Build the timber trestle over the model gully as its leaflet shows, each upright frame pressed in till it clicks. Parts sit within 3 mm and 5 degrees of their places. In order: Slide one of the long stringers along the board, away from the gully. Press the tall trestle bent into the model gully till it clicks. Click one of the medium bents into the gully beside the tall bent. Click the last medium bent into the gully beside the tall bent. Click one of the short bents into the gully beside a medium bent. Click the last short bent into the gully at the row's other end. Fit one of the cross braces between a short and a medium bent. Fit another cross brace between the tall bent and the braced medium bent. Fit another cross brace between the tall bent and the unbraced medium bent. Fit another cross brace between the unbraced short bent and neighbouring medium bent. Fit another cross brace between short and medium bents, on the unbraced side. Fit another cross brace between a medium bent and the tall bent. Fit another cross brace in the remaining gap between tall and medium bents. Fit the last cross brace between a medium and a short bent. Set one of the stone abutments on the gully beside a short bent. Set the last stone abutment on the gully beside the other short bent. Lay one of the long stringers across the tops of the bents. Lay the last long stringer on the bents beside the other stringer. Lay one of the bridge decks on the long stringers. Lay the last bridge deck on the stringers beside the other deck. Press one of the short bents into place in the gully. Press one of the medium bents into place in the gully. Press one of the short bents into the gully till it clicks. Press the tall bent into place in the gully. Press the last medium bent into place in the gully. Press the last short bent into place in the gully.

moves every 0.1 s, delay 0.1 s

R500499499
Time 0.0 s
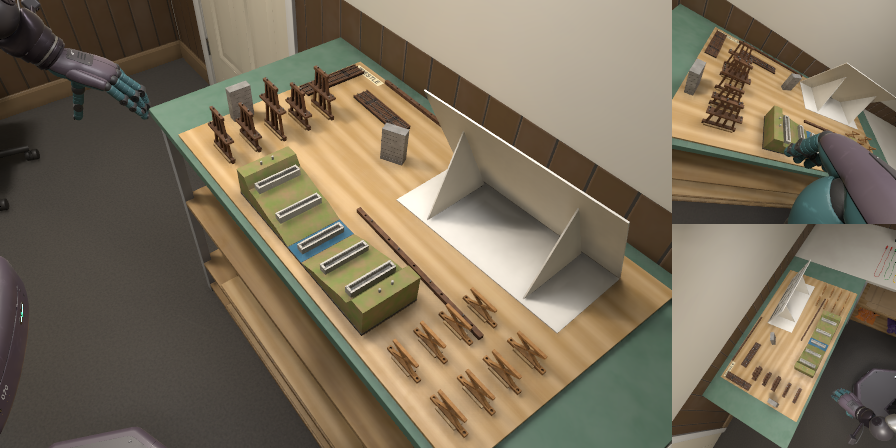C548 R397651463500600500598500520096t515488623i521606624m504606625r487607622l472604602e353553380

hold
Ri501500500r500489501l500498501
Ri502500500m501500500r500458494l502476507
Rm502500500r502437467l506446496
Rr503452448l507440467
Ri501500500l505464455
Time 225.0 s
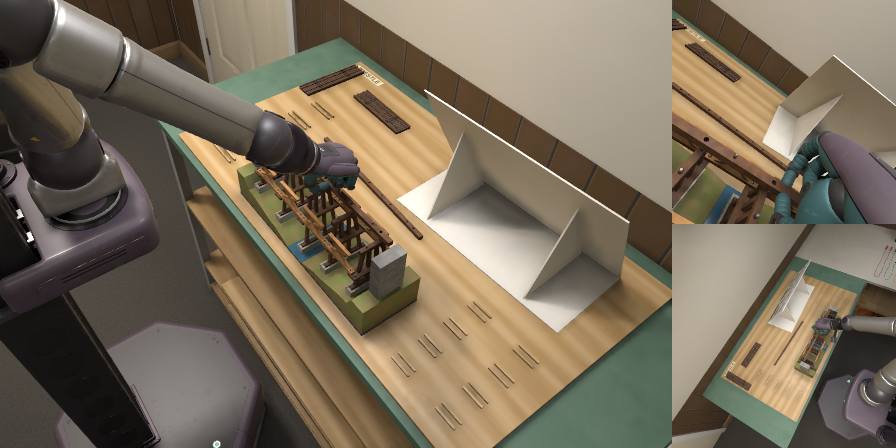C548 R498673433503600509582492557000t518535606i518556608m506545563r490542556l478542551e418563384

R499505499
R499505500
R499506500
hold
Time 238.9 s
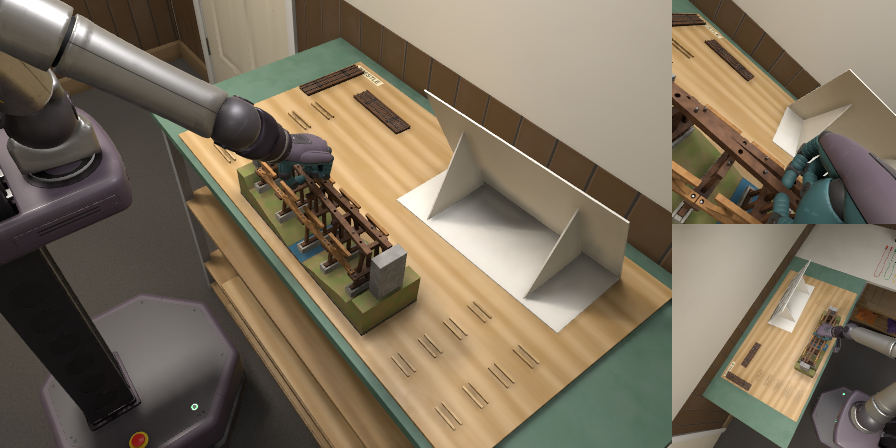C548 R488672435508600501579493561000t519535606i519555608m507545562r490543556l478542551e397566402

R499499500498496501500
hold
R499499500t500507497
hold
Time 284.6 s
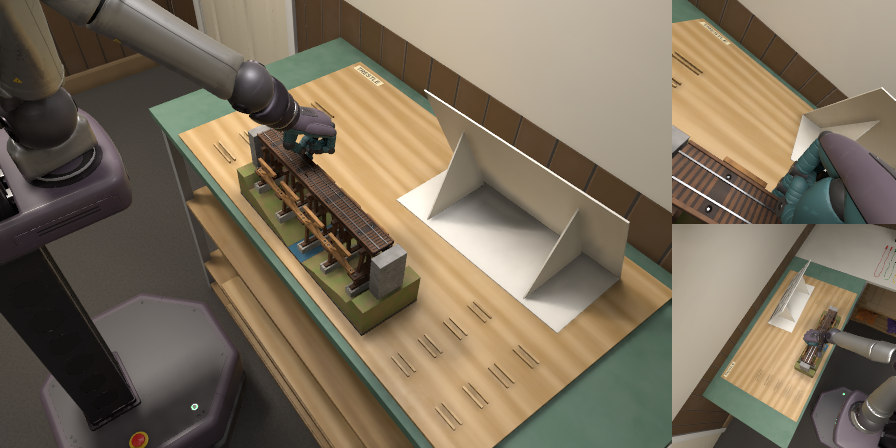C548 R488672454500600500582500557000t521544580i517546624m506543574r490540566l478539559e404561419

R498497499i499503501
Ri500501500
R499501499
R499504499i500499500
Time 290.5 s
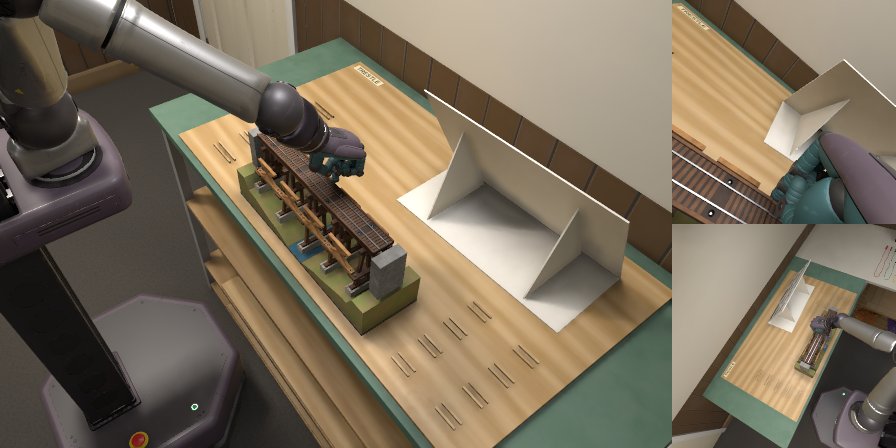C548 R501670436500600500582500557000t521544580i517547624m506543574r490540566l478539559e409566411

R523497469
R522500468
R517503473
R512504480
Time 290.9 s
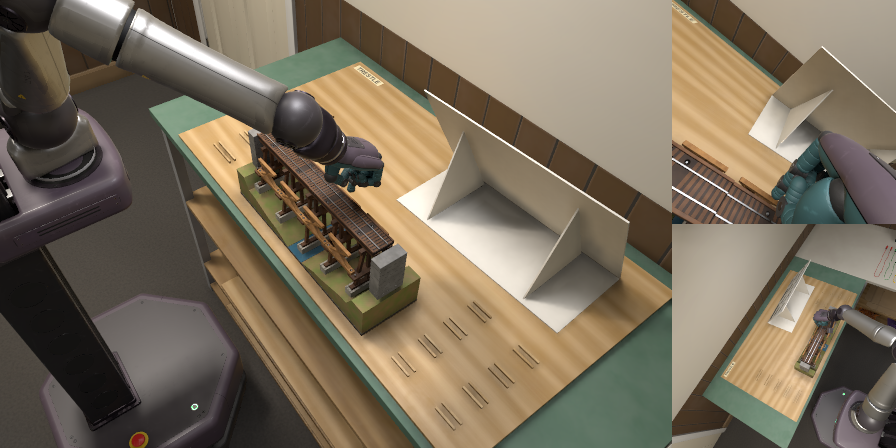C548 R507668429500600500582500557000t521544580i517548625m506543574r490540566l478539559e413570408

R505505487
R501506493
R498506496
R497506498
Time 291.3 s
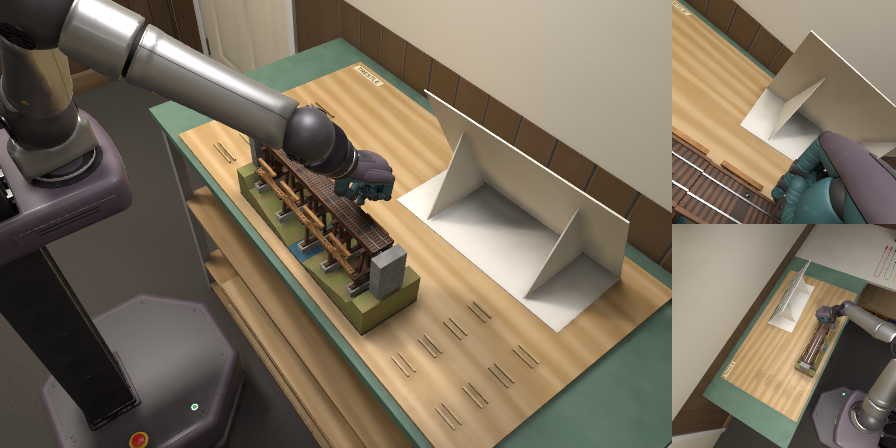C548 R511670422500600500582500557000t521544580i517548625m506543574r490540566l478539559e415572405

R497506499
R498506500
R498505500
hold
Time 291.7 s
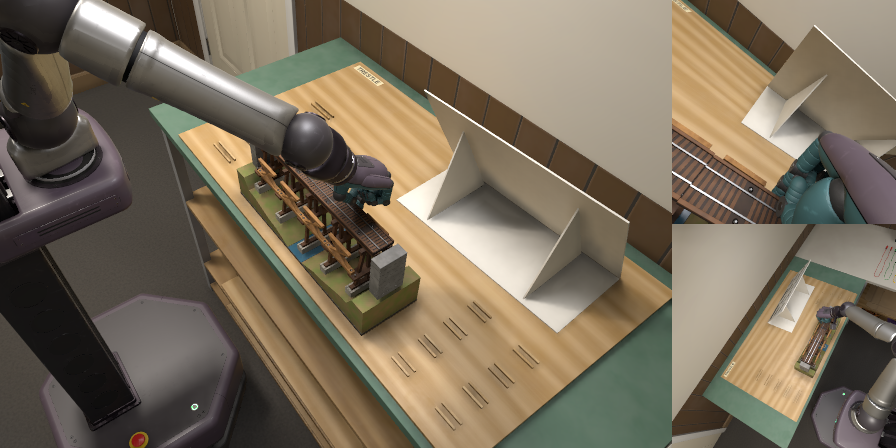C548 R510672421500600500582500557000t521544580i518548625m506543574r490540566l478539559e415573404

R498503500
hold
Ri499500500
hold
R498500500
R499494500
R503490498
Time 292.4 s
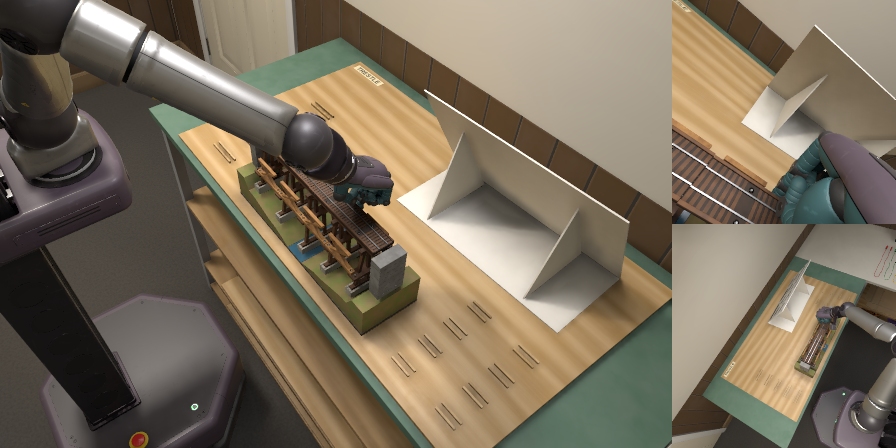C548 R510672421500600500582500557000t521544580i517548625m506543574r490540566l478539559e415573404

R509488493
R515489485
R519492476
R521495470
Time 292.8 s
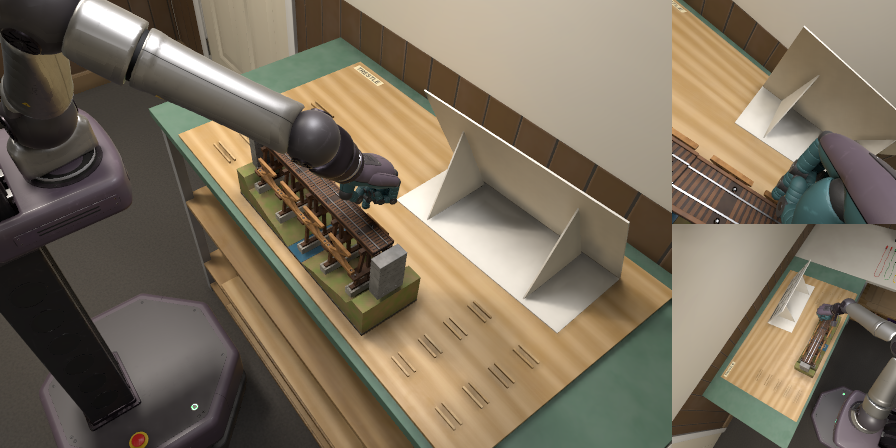C548 R513669419500600500582500557000t521544580i517548625m506543574r490540566l478539559e416573404

R522498467
R520501470
R515503476
R508505484
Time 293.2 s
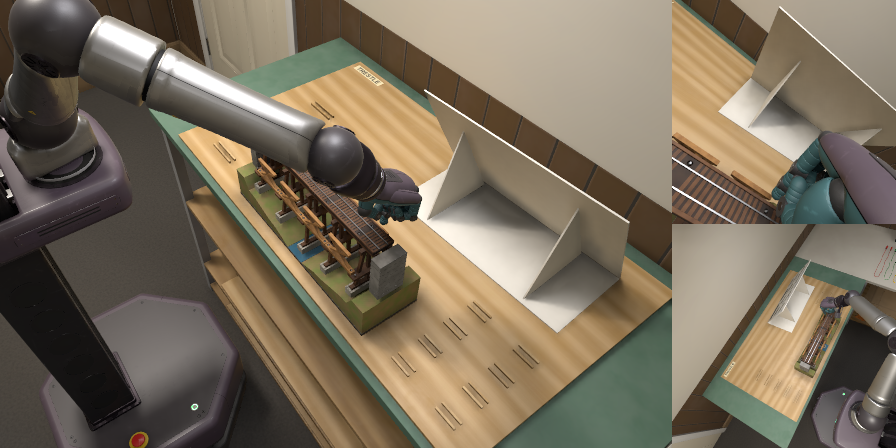C548 R521669408500600500582500557000t521544580i517548625m506543574r490540566l478539559e421579401

R502506491
R498506496
R497505498
R497505499
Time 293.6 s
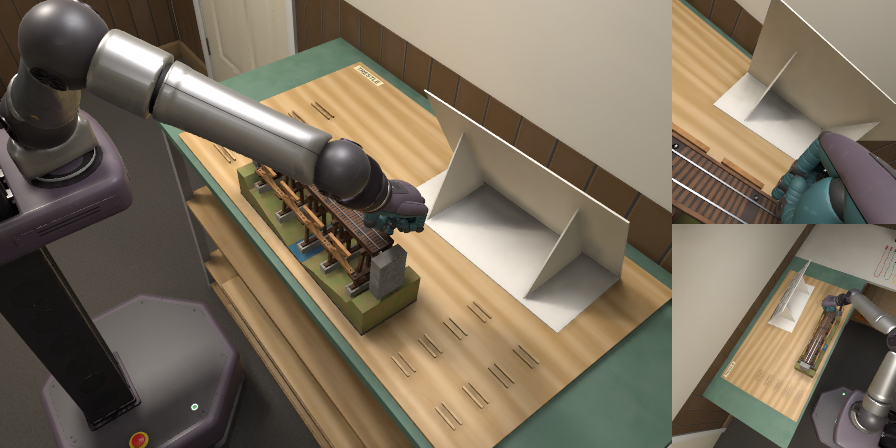C548 R522671405500600500582500557000t521544580i517548625m506543574r490540566l478539559e423582399

R498506499
R498506500
hold
hold
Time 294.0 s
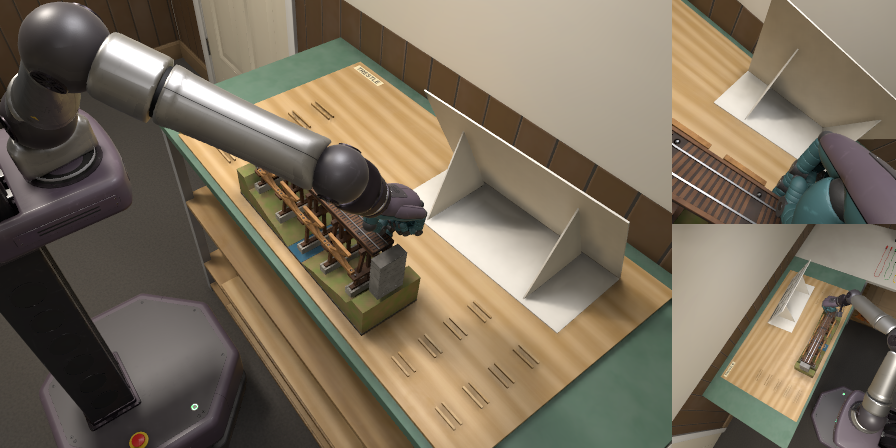C548 R522672405500600500582500557000t521544580i517548624m506543574r490540566l478539559e423582398

R498503500
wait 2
R499497501i500501500
R500492501
R501486503
R503481503
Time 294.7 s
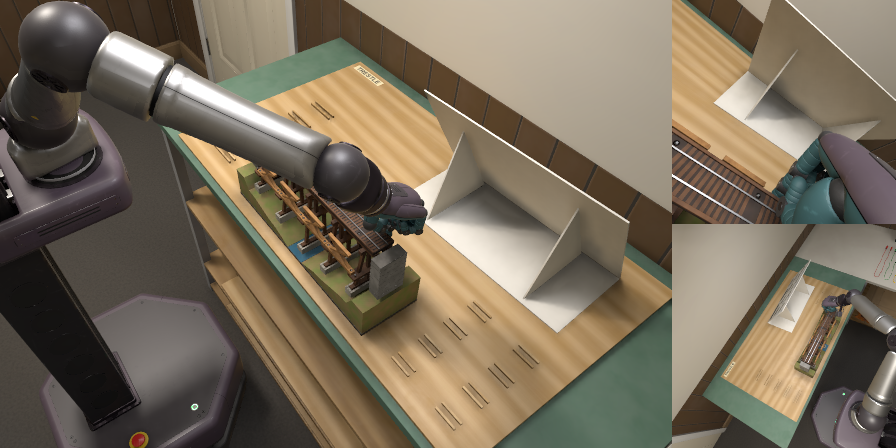C548 R522671405500600500582500557000t521544580i518546624m506543574r490540566l478539559e423582399

R502476503i500502501
R501473502
R499468501
R499464501
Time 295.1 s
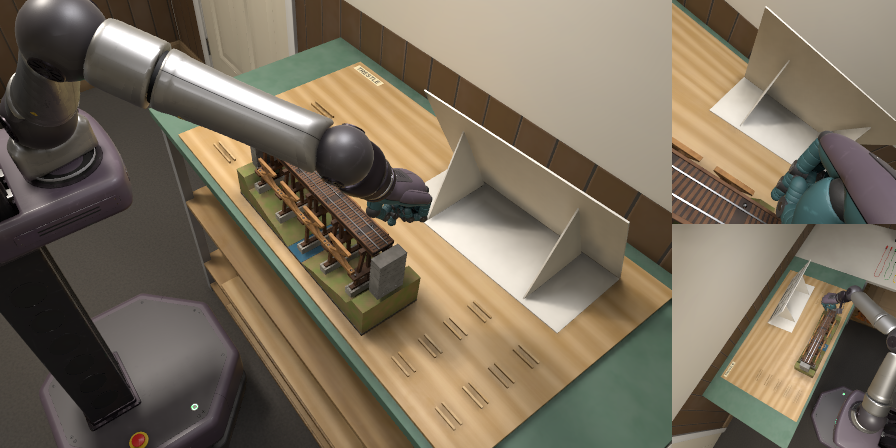C548 R523664406500600500582500557000t521544580i518547624m506543574r490540566l478539559e422580401

R497460501
R494460502
R487461503
R479465505
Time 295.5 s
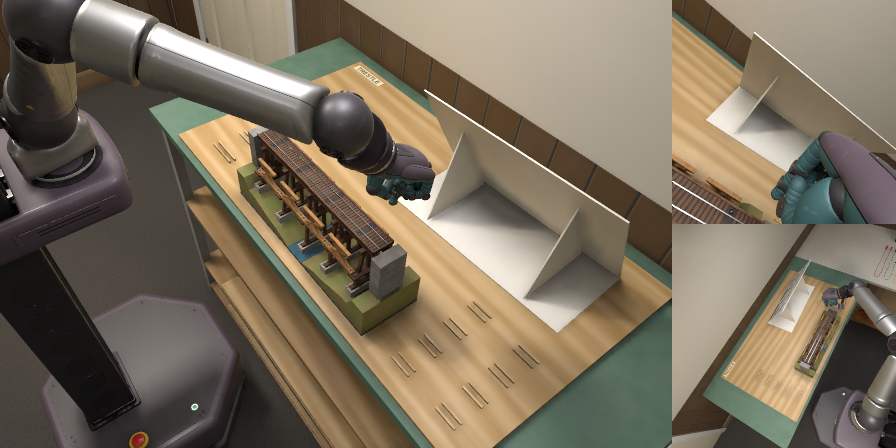C548 R523653406500600500582500557000t521544580i518548625m506543574r490540566l478539559e419576404

R467471508
R458478511
R453483513
R453488512
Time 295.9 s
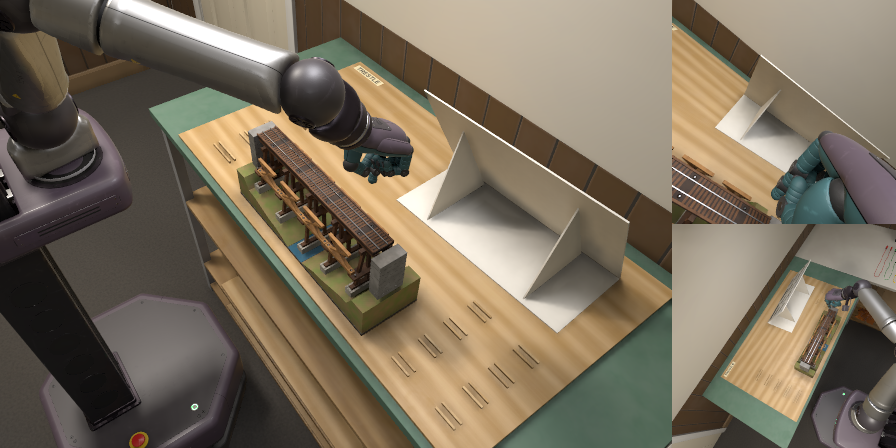C548 R514643408500600500582500557000t521544580i518548625m506543574r490540566l478539559e410568407

R460491510
R470494508
R482496505
hold
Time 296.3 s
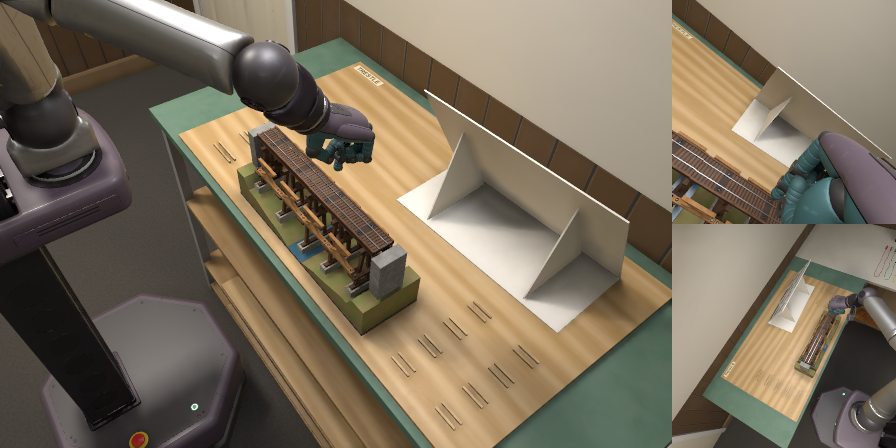C548 R500640412500600500582500557000t521544580i518548625m506543574r490540566l478539559e399561413

hold
hold
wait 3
Rt500500508i499509502m500500504r500500501
Rt498492529i499527504m499505522r500498513l500498506
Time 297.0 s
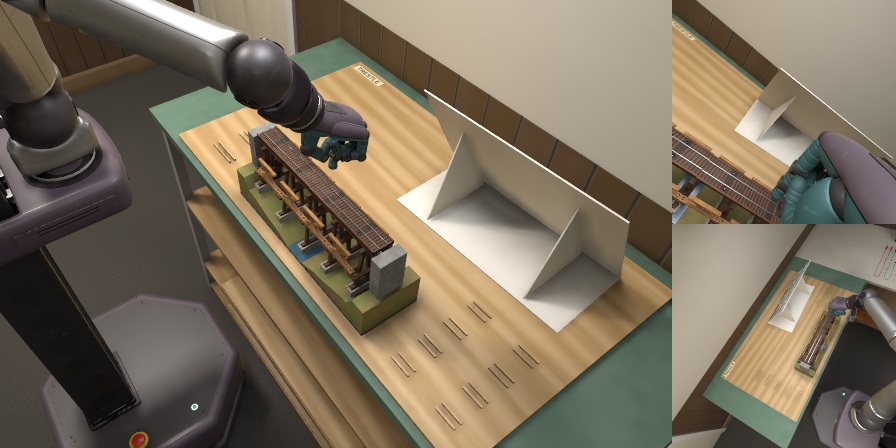C548 R499640412500600500582500557000t521544581i518548625m506543574r490540566l478539559e397561414

Rt496468542i501540503m498528544r499507537l500501527
Rt495450532i503547499m498552543r497544552l497525546
Rt497456513i503532497m499550525r498561539l492559536
Rt499474499i503521495m500532506r499550515l494557514
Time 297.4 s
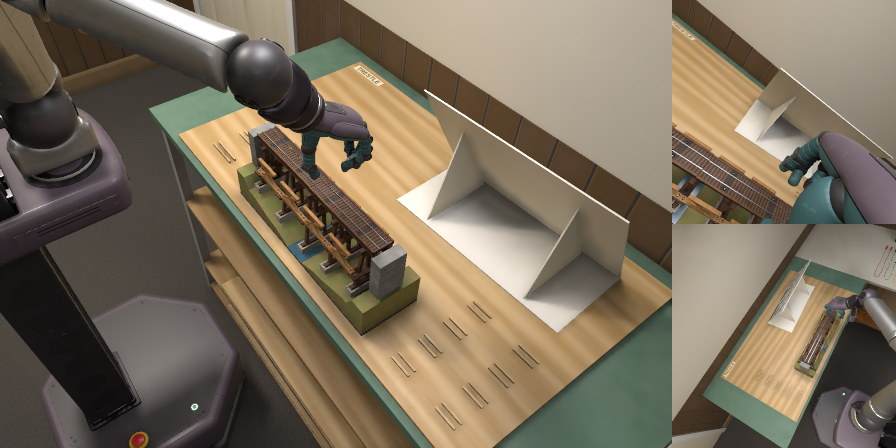C548 R499640412500600500582500557067t516505625i519592628m504582624r488565618l475551602e397561414

Rt500490498m500516500r500523500l499535496
Rm500508499r500512498l501513495
hold
hold
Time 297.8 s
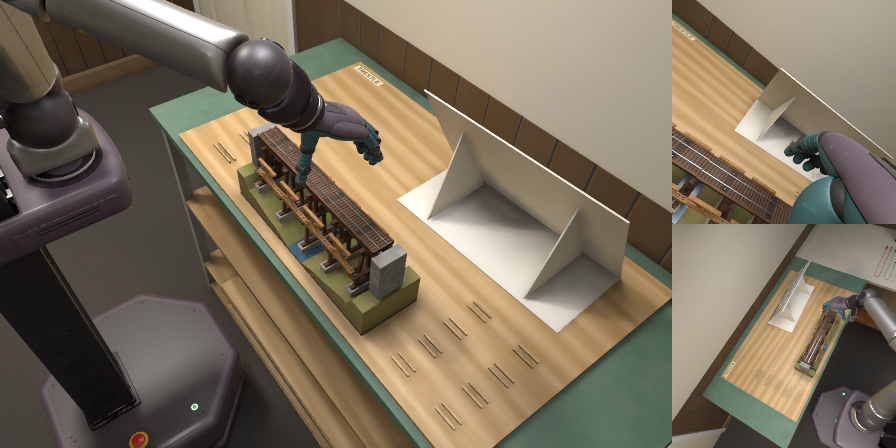C548 R499640412500600500582500557096t515488623i521606624m504606625r488604622l472601604e397561414

Rl500502499
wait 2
Rl500501500
hold
Rl500501500
hold
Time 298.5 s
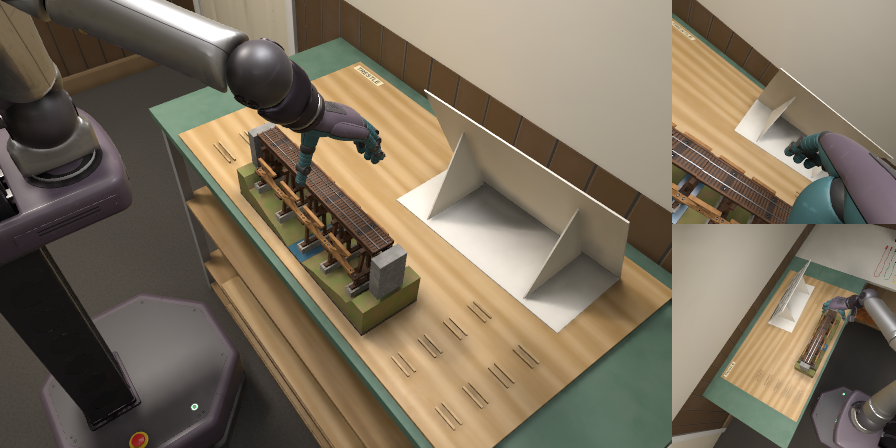C548 R499640412500600500582500557096t515488623i521606624m504606625r488606622l472604602e397561414

hold
hold
hold
hold
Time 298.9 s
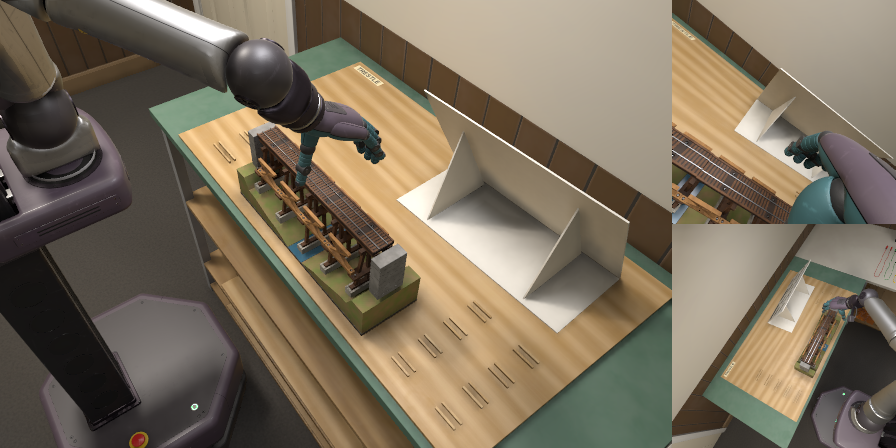C548 R499640412500600500582500557096t515488623i521606624m504606625r488606622l472605602e397561414

hold
hold
hold
hold
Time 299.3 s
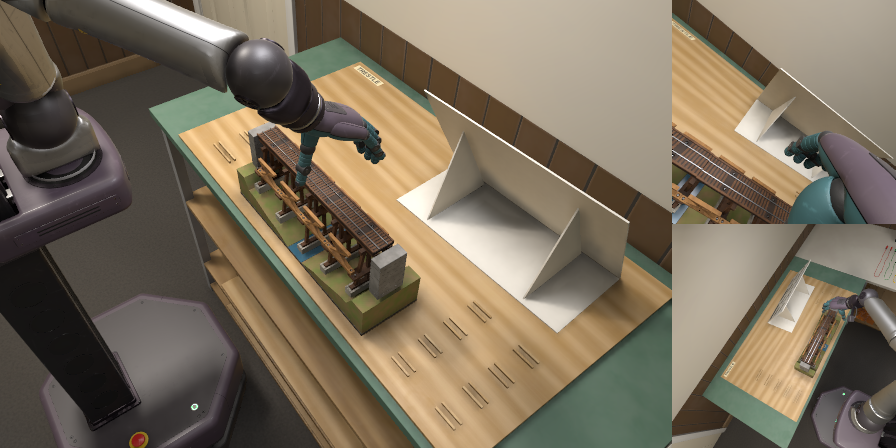C548 R499640412500600500582500557096t515488623i521606624m504606625r488606622l472605602e397561414

done
